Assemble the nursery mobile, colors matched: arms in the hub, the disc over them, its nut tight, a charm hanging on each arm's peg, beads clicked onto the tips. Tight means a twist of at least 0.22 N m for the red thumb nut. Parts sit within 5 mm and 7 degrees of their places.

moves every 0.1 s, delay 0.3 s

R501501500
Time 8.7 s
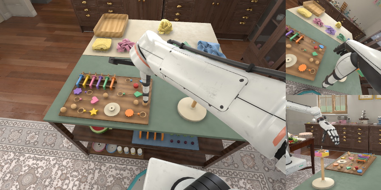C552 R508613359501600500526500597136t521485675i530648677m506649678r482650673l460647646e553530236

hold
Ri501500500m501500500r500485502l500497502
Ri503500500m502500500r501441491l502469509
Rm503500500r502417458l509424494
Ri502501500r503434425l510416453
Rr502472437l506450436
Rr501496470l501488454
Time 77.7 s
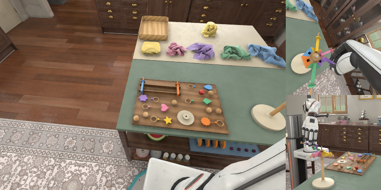C552 R691601336501598478589509544006t521553676i533580677m508579677r486561579l469559572e576537274

hold
hold
hold
hold
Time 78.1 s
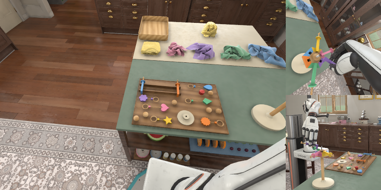C552 R691601336501598478589509544006t521553676i533580677m508579677r486561579l469559572e575537274

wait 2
R498507498499499502500
R498513497497499504500
R499512498498499503500
R501507500
R501505500
R501505500
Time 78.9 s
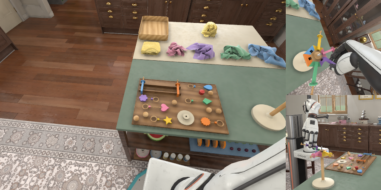C552 R690605335498597476588513545006t521553676i533580677m508579677r486561579l469559572e577538275

R500504501
R500503502
R500502502501500499500
R500502501503501498500
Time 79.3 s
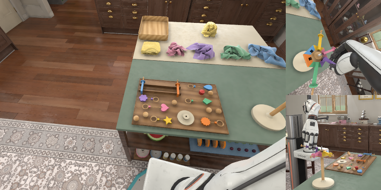C552 R691607335498597476588513545006t521553676i533580677m508579677r486561579l469559572e578539276

R498504498507501497500
R497505495511501496500
R496507492513501496500
R495509491513501495500
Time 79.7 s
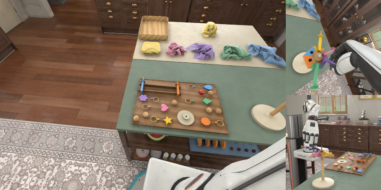C552 R692608336499597478589512545006t520552676i533579677m508579678r486561579l469559572e578538275

R496507493509501497500
hold
hold
hold
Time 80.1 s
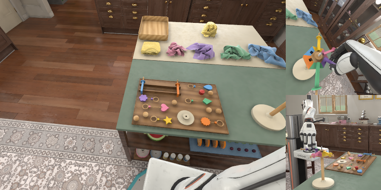C552 R691611335505600496589497545006t520552676i533579677m508579678r486561579l469559572e570534269

hold
hold
R498503499500500498500
R497506499500500497500
R497507499500500497500
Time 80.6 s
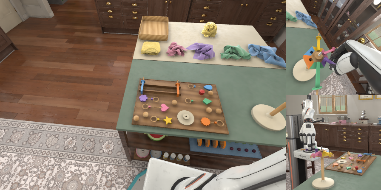C552 R691611334505600498590496544006t520552676i533579677m508579678r486561579l469559572e569533267

R498507498500500498500
hold
R498502499500500499500
hold
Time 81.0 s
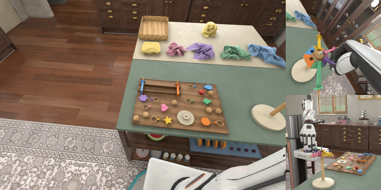C552 R690613334509600498590493544006t520552676i533579677m508579678r486561579l469559572e568533267

hold
Rt503526490i497487495m500486493
R499501499t501509498i499495499m500495498
Rt500499500i500501500m499500500
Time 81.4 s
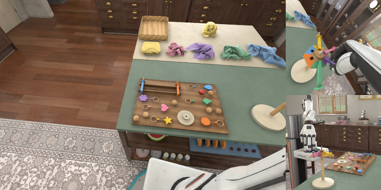C552 R690614334510599499590491544006t520552676i533579677m508579678r486561579l469559572e567533266

Rm499501500
Rt499499499i500502499m500502499
Rt500499500i500502500m500502500
Rt500495500i500506500m500507500r500499502l500499502
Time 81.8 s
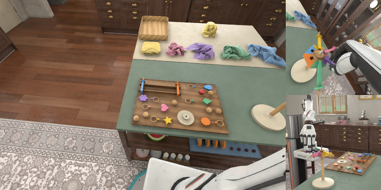C552 R690614334510599498589492544009t521550676i533581678m508580678r486561579l469559572e567533267

hold
Ri501504500m501505500r500497508l500499506
Rr500498505l502496506
R499498500r500496506l501498507
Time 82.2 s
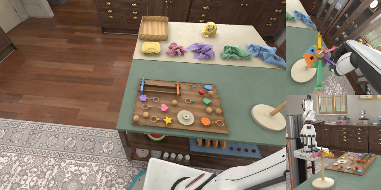C552 R690614334510599498589492544018t521547676i533586677m508585678r486560581l469558573e567533267

R499486499t501500501r500497505l500500504
R499472499l500501504
R499465499r500500503
R499469500r500501502l501500502
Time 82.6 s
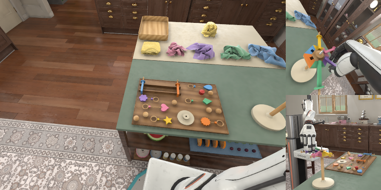C552 R690613334510599498589492544022t521545676i534588678m509588678r486556588l469555581e567533267

R499482500
R499495500r500501502
Rl500499501
hold
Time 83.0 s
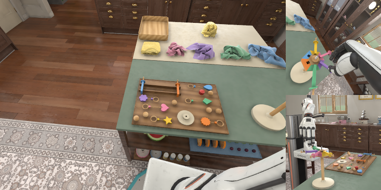C552 R690599334510599498589491544022t521545677i534588678m509588678r486556592l470556584e566532266

R497500500t500501500i500499501m500499500
R488494503500500501500
R477489508499501503500i500499500
R461493515497503504500
R450503521496505505500
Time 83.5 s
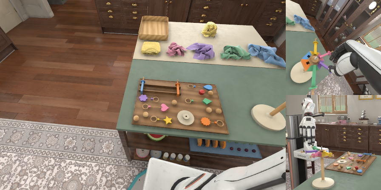C552 R690599334510599498589492544022t521545677i534588678m509588678r486557594l469555585e565532266

R444510523496505506500
R443515523495505506500
R444518523495505506500
R444520524495505505500
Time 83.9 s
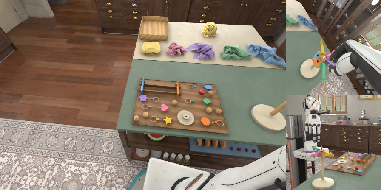C552 R675596341505600495592497540020t521546677i534587678m509588678r486557594l469555585e559530265

R444521523495505505500
R445521523495505505500
R445522524495505505500
R446523523495505504500
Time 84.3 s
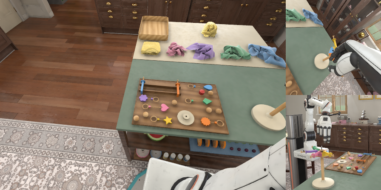C552 R651603351498599489594506532020t521546677i534587678m509588678r486557594l469555585e554530265

R446524522495505503500
R444523523495505502500
R444522523496505501500
R443522523496506501500
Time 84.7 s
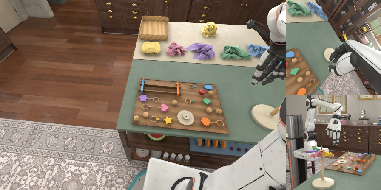C552 R627612361492598483596512524020t521546677i534587678m509588678r486557594l469555585e552530269

R443521521496506500500
R444519520497505498500
R442518519498504498500
R440518519499504497500
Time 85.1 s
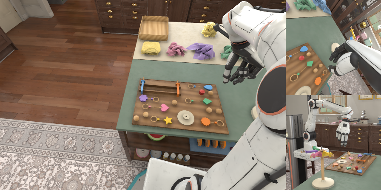C552 R603621371490597478598513515020t521546677i534587678m509588678r486557594l469555585e550532278

R441516518501504496500
R442515516502504496500
R441514515502504497500
R440514516503504497500
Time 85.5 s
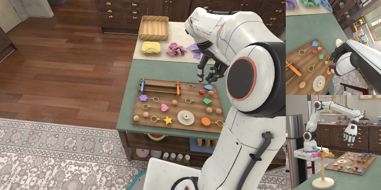C552 R578628381494597475599508507020t521546677i534587678m509588678r486557594l469555585e545536289

R441514515503504496500
R440515514504504497500
R442516514505503497500
R442516514505503497500
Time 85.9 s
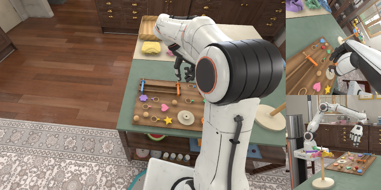C552 R553634389500598479600500501020t521546677i534587678m509588678r486557594l469555585e536541298

R442518514505504498500
R443519514505503498500
R444522514506503498500
R447524513506503498500
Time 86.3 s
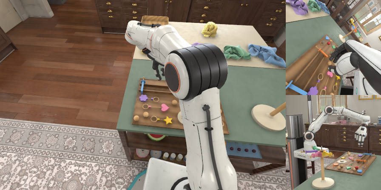C552 R527640396507599486600493495020t521546677i534587678m509588678r486557594l469555585e523550308

R457525512506502499500
R467526510505501500500
R481523508503501501500
R491518505502501501500
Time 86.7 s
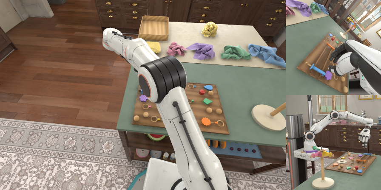C552 R506648402511599492599488490020t521546677i534587678m509587678r486557594l469555585e510565316

R498509503
hold
hold
hold
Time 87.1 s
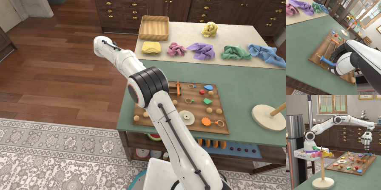C552 R493659407513599497598487486020t521546677i534587678m509587678r486557594l469555585e503577321

hold
hold
R502500498
R503500498
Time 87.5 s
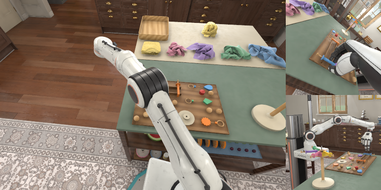C552 R493659407512599498598488487020t521546677i534587678m509587678r486557594l469555585e503577321

hold
hold
hold
hold
hold
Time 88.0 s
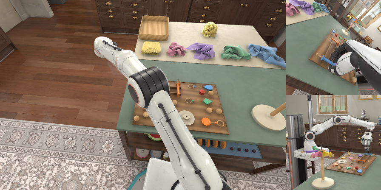C552 R493659407512599498598488487020t521546677i534587678m509587678r486557594l469555585e503576321

hold
R512508499501499500500
R521515500
R521519500
R515520499
R509519499
R505516499
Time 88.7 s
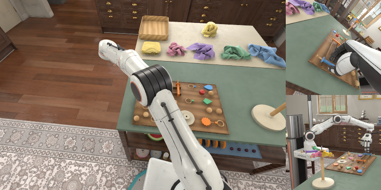C552 R499664408512599499598488488020t521546677i534587678m509587678r486557594l469555585e505574320

R502509498
hold
hold
hold
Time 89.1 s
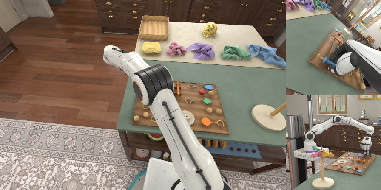C552 R502671408512599498598488487020t521546677i534587678m509587678r486557594l469555585e507575322

R501500499t500503500i500497500m500497500
Rt500506500i500495500m500495500
Ri500495500m500495500
Rt500505500i500495500m500495500
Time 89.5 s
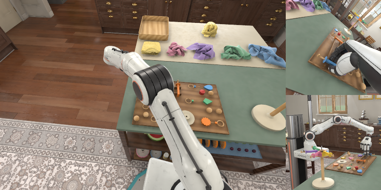C552 R502671407512599499598488488020t521546677i534587678m509588678r486557594l469555585e507575322

Rt500505500i500495500m500494500
Rt500507498i499497499m500497498r500501499l501500499
Rt502521492i498491496m499491495r500501497l501501497
Rt503534485i496486493m499486491r500500496l501501496
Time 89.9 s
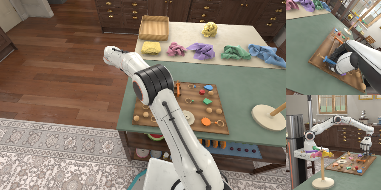C552 R502671407512599499598488488010t522551677i534582678m509583678r486557594l469555585e507575322

Rt503526489i497488495m499488494r499500496l501501496
Rt502524490r499500496l501501496
Rt502524491i498487495r500500496l501501497
Rr500501496l500501497
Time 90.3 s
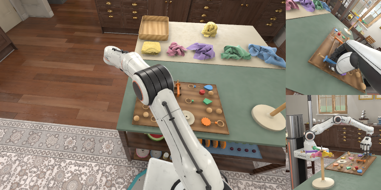C552 R502671407512599499598488488006t522554676i533581678m509581677r486557591l470556582e507575322

Rr500501496l500500497
R500499499r500501496l500501497
R501492499
R501482499500499500500r500501497l500501497
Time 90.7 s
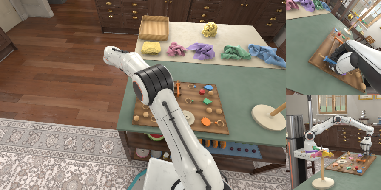C552 R502671407512599499598488488006t522554676i533581677m509581677r486558585l470558577e507575322

R504469498
R509461498t503526490i498486495m499488494r499502498l500501498
R523461497499499501500t503530488i497485495m499486494
R538466497497498502500t504533486i497483494m499484493r499502499
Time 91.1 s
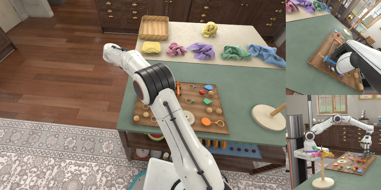C552 R502666407512599499599488488006t522554676i533581677m509581677r486558581l469559574e507573321

R549471497496498503500t504535485i496482493m499483492
R553476496496498504500
R555480495496498504500m499484492
R555482496496498504500
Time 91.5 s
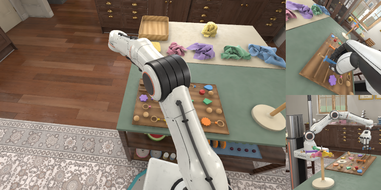C552 R514650407509600497599490491006t522554676i534581678m508581677r486560580l469559572e514562316

R554484496497498504500
R556485496497497504500
R557486496497497504500
R557487496498497504500
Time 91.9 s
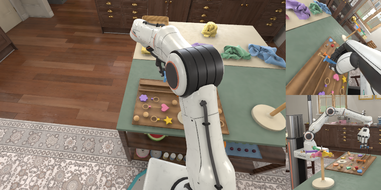C552 R537641405502600491600497494006t521554676i533581678m508581677r485561580l469559572e526552311

R557487495498497505500
R556487494498497505500
R556487495499497505500
R555487494500497505500
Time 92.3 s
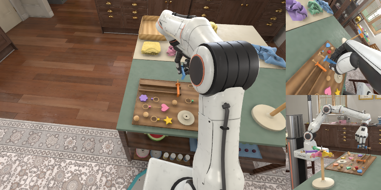C552 R561635403495599486600505499006t521554676i533581678m508581677r485561580l469559572e538546306

R556486493502496505500
R556485492503496505500
R555483491503496504500
R554482491504496503500
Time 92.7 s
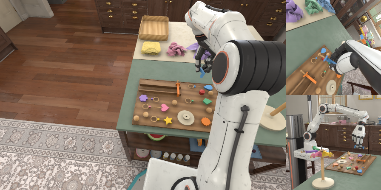C552 R585629400486598484599514504006t521554676i533581678m508581677r485561580l469559572e548544303

R553481490505496502500t503534485
R552481489506496501500
R552479488507496501500
R551479488507495500500
